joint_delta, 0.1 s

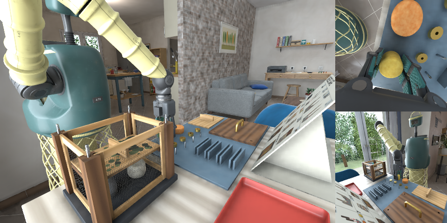R joints 132 15 40 115 -58 -47 -11, 632 -6 34, 1 0 -100, 98 -18 1, 48. Torso joints 491. Base. Camera 970 -546 328, -49 82 -29, 86 50 -3

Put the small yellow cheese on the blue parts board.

R500500499500499501501518 B500500500
